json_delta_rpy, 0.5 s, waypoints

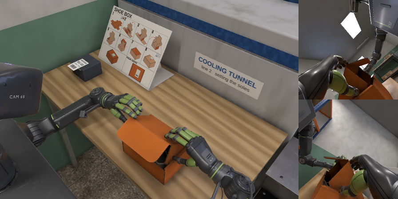R 435 -66 136, -8 88 -47, 7 48 88, 68, tips 16 7 124, 21 91 125, 4 89 125, -12 90 121, -28 92 108. L 418 102 146, 8 -94 -32, 11 33 -94, 82, tips 18 -1 126, 21 -98 125, 4 -98 125, -13 -99 122, -28 -98 105. Base. Camera 49 -343 770, 53 52 -67, 70 -71 0

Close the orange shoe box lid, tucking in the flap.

{"right": {"position": {"x": 0.0, "y": 0.5, "z": -2.0}, "grip": 0.73, "thumb": {"thumb_x": -3.2, "thumb_y": -5.4, "thumb_z": 0.1}, "index": {"index_x": 1.0, "index_y": -6.0, "index_z": 0.0}, "middle": {"middle_x": 0.0, "middle_y": 0.2, "middle_z": 0.0}, "ring": {"ring_x": 0.1, "ring_y": -0.4, "ring_z": 0.0}, "little": {"little_x": 0.0, "little_y": 0.0, "little_z": 0.1}}, "left": {"position": {"x": -15.0, "y": 1.0, "z": -6.4}, "rotation": {"roll": -2.2, "pitch": -19.9, "yaw": -0.4}, "grip": 0.99, "thumb": {"thumb_x": -7.2, "thumb_y": 18.4, "thumb_z": -6.1}, "index": {"index_x": 0.2, "index_y": -0.4, "index_z": -0.2}, "middle": {"middle_x": 0.0, "middle_y": -0.2, "middle_z": 0.0}, "ring": {"ring_x": 0.0, "ring_y": -0.2, "ring_z": 0.0}, "little": {"little_x": 0.1, "little_y": -0.1, "little_z": 0.0}}, "base": {"forward": 0.1, "left": 0.1, "turn_left": 0.0}}
